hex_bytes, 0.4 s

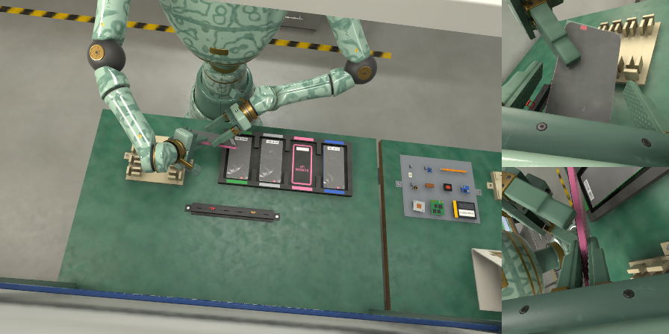R -73 986 446, 52 66 54, -24 73 -64, 8. L -44 1001 474, -81 32 -48, -21 61 77, 98. Base. Camera 1131, 7 94 35, 100 -8 0

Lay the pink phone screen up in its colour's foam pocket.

800800800800800800FF28037FD8058008008006A8800800800
